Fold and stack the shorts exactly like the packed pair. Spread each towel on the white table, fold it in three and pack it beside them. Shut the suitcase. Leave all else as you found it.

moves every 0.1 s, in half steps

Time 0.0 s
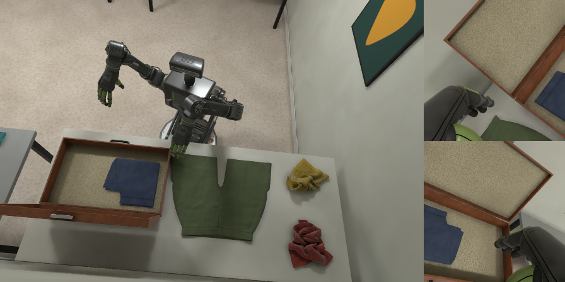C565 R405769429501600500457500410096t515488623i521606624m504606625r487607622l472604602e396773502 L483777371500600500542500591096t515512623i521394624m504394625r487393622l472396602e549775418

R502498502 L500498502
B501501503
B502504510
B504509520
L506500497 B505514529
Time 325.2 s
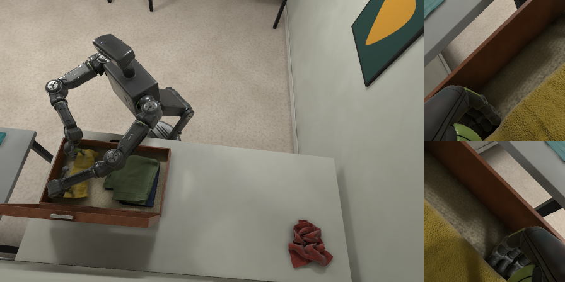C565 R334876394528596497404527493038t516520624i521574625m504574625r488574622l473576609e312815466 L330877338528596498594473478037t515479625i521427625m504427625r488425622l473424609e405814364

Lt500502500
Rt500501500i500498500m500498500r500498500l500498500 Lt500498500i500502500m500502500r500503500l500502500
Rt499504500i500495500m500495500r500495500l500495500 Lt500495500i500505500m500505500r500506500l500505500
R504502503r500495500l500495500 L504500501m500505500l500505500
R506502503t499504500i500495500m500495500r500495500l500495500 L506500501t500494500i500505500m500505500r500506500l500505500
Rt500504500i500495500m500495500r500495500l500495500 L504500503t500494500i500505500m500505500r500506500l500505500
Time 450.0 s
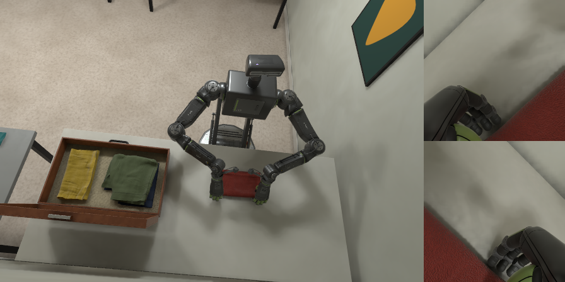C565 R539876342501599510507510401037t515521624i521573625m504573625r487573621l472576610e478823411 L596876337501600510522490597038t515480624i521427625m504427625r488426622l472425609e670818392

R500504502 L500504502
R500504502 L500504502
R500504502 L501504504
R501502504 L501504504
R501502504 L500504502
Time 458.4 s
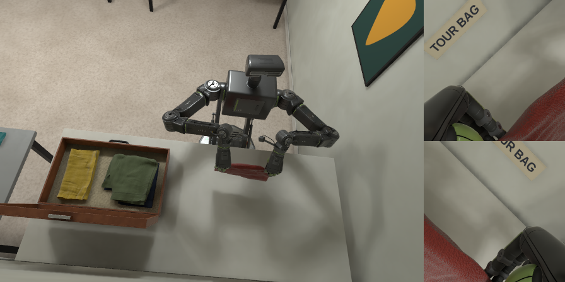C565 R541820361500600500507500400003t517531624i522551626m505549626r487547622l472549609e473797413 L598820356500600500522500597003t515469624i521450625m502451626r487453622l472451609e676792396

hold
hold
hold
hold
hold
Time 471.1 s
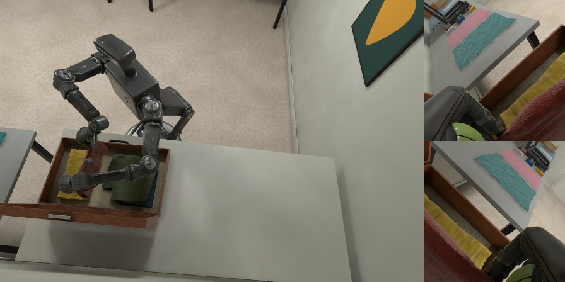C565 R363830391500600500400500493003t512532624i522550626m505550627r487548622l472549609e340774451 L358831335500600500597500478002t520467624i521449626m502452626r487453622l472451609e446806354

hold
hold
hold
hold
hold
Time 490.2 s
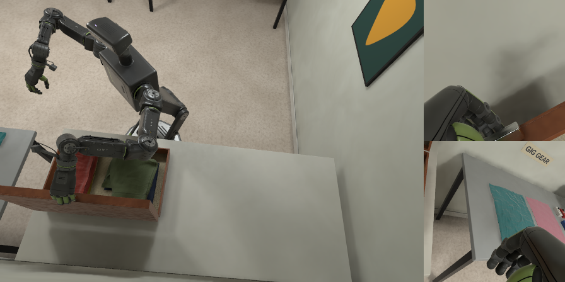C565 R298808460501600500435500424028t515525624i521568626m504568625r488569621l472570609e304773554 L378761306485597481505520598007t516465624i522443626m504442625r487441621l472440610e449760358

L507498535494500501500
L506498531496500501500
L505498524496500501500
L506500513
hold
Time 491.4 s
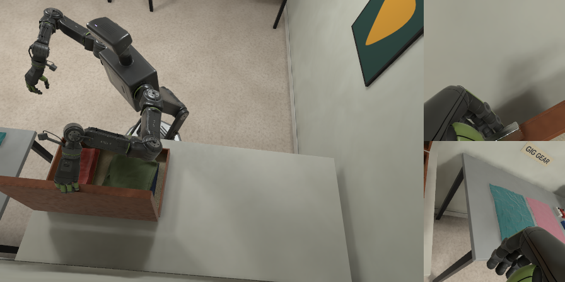C565 R298808460501600500435500424028t515525624i521568626m504568625r488569621l472570609e304773554 L379761316484596475506526596007t516465624i522443626m504442624r487441621l472441609e454761358

L507502537492498501500
L508502541492498501500
L508504545492500501500
L508506547492500501500
L509508549492500501500e510496503
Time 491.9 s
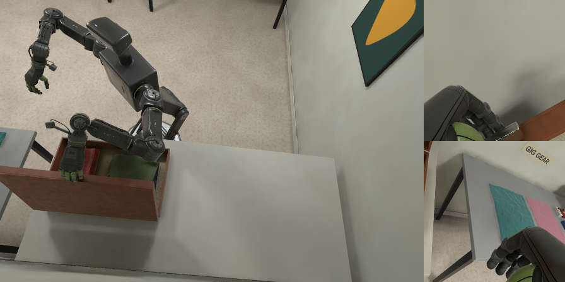C565 R298808460501600500435500424028t515525624i521568626m504568625r488569621l472570609e304773554 L380761327483593467506534594007t516465624i522444626m504443624r487441621l472441609e456762358

L509508549492500501500
L511510549492500501500
L510510547492500499500
L510510543492500499500e500492502
L508510541492500501500e505484505
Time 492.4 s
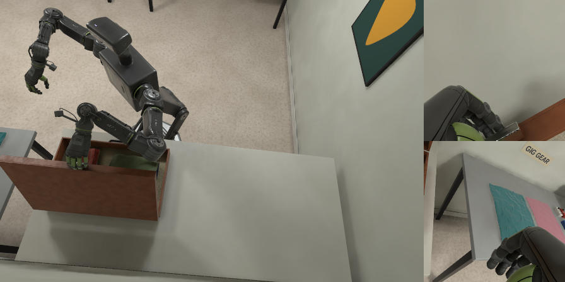C565 R298808460501600500435500424028t515525624i521568626m504568625r488569621l472570609e304773554 L381764340483590459506542591007t516465624i522444626m504443624r487441621l472441609e458761358

L509510537494500501500e505480507
L508510533496500501500t501479492l501501500e503480508
L508510529496500501500e501484506
L507508523496500501500e499486506
L506504511
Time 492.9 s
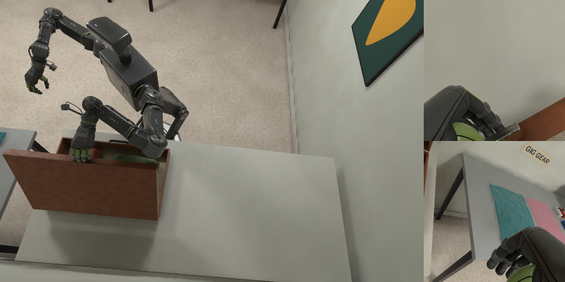C565 R298808460501600500435500424028t515525624i521568626m504568625r488569621l472570609e304773554 L382767348482587455506547588007t516465624i522444626m504443624r487441621l473442609e459757360

hold
L506498499
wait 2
L504498497
L502498498500500500500 B499499501
L501498496 B499498502
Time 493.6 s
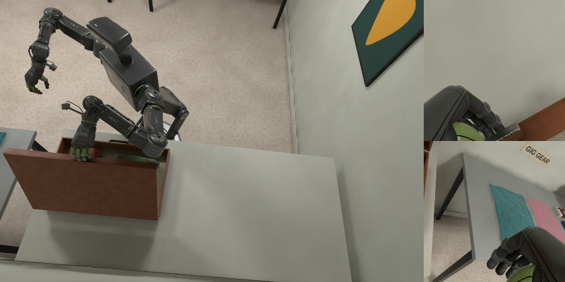C565 R298808460501600500436500423028t515525624i521568626m504568625r488569621l472570609e304773554 L382767349482587454506547588007t516465624i522444626m504443624r487442621l473442609e459756360

L499498494 B499497503
L497498494500502500500t499479492m500503499l499500500 B499497504
L497498492 B498496505
L495498491500502500500 B498496506
L495498491500502500500 B497495507
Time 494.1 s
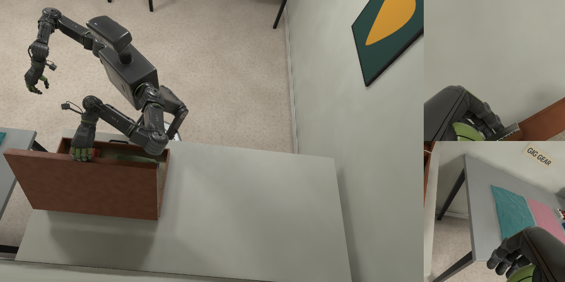C565 R298808460501600500437500422028t515525624i521568626m504568625r488569621l472570609e303773554 L382767349482587454506547588007t516465624i522444626m504443624r487442621l472441609e460757363

L492498489500504500500 B497494508
L492498489r501501500l501501500 B497493508
L492498489500504500500 B497493509
L490498487 B496493510
L488498485500504502500 B496492511
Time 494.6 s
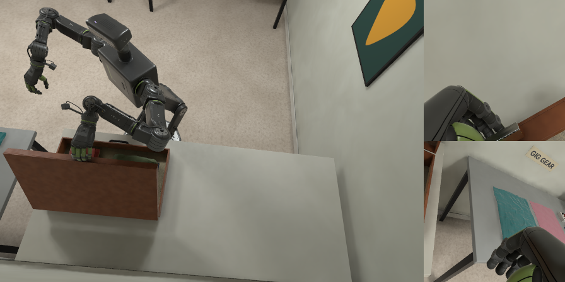C565 R297808460501600500440500420028t515525624i521568626m504568625r488569621l472570609e299773554 L382767349482587454506547588007t516465624i522444626m504443624r488442621l472442609e462757368

L488498485500504500500 B495491512
L488498483500506500500 B495490512
L486498484500506500500 B495490513
L486498484500506500500 B495489514
L483498482500506500500 B495489514
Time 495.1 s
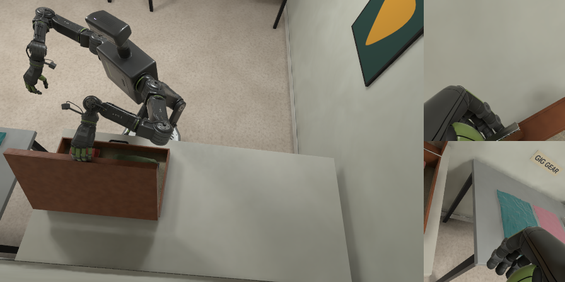C565 R297808460501600500444500417028t515525624i521568626m504568625r488569621l472570609e294773554 L382767349482587454507547588007t516465624i522444626m504443624r488442621l472442609e464758375

L483498482500506502500 B495489515
L481498480500506502500 B494488515
L481498478500506500500e490496499 B494487516
L479498481500506500500e490494499 B494487517
L477498479500506500500 B493487517
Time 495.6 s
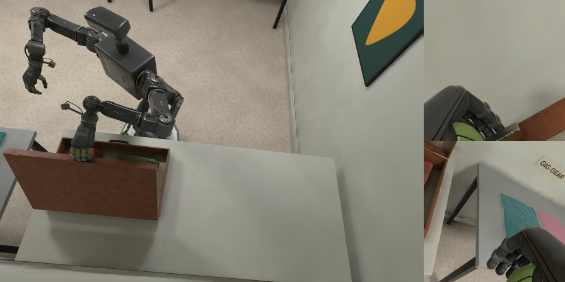C565 R296808460501600500449500414028t515525624i521568626m504568625r488569621l472570609e288773553 L382767349483587454506547588007t516465624i522444626m504443624r488442621l472442609e466758384

L479498479500508500500 B493487517
L479498479500508502500 B493486518
L477498477500508502500 B493485519
L477498477500508500500 B493485519
L475498477500508500500 B493485519
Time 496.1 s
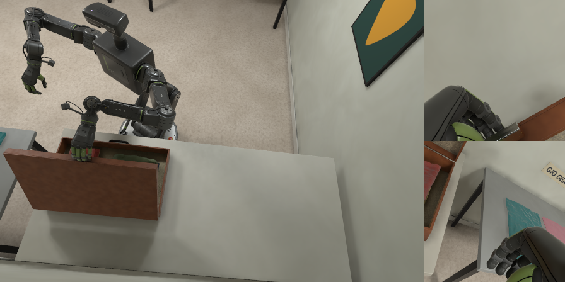C565 R296808460501600500455500411028t515525624i521568626m504568625r488569621l472570609e281772552 L382767349482588455506547588007t515465624i522444626m504443624r488442621l472442609e466759395

L475498477498508500500 B493485519
L475498477498508500500 B493485519
L475498477500508500500 B493485520
L475498477500508500500t501478492 B493485520
L475498477500508502500e481496496 B492484520
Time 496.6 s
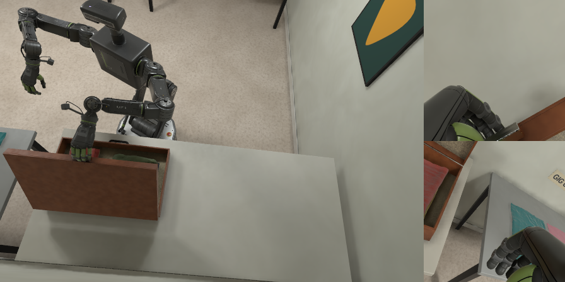C565 R295808459501600500462500408028t515525624i521568626m504568625r488569621l472570609e273772551 L382767348483587455507547588007t515465624i522444626m504443624r488442621l472442609e465759406

L475498477500508502500 B492484520
L473498479498508500500 B492484520
L473498477498508500500 B493485520
L473498477500508500500 B493485520
L473498477500508500500 B493485520
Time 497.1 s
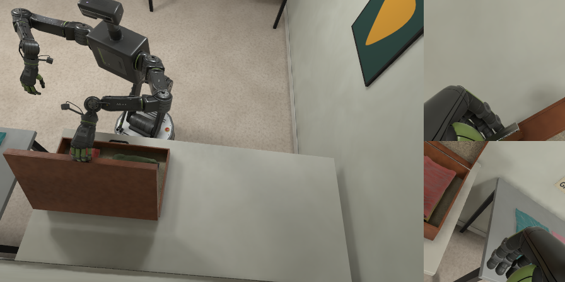C565 R295808459501600500469500405028t515525624i521568626m504568625r488569621l472570609e265773549 L382767348482587455507547588007t515465625i522444626m504442625r488442621l472442609e462759417

L475498477500508500500 B492484520
L475498479500508502500 B492484520
L475498481498508502500 B493485519
L475498481498508500500 B493485519
L475498479500508500500e473494496 B493485519
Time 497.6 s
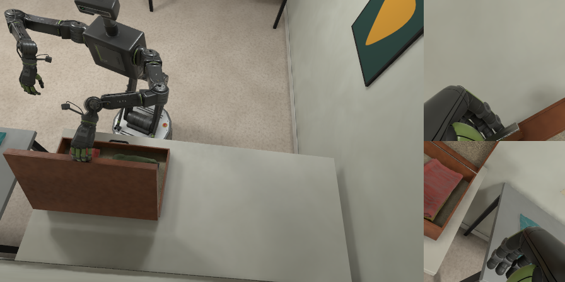C565 R294808459501600500476500403028t515525624i521568626m504568625r488569621l472570609e258773546 L382767348482587455507547588007t515465625i522444626m504442625r488442621l472442609e457760427

L475498479500506500500 B493486519
L475498481498506500500 B493486518
L477498481498508500500 B493486517
L477498481500508500500 B494486517
L478498483500506502500 B494487517
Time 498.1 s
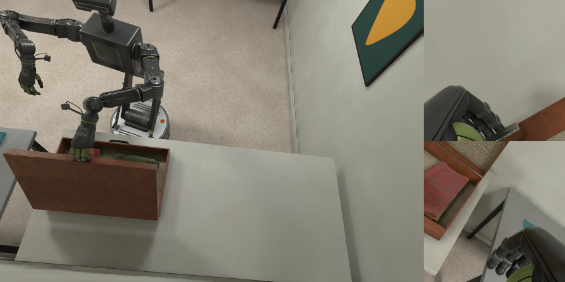C565 R293808459501600500483500401028t515525624i521568626m504568625r488569621l472570609e251772543 L382767348482588455507547588007t515465625i522444626m504442625r488442621l472442609e451759436

L478498483500506502500 B494488517
L478498483498506500500 B494488516
L482498484498506500500 B494488515
L482498484500506500500 B494488514
L482498486500506500500 B495489514
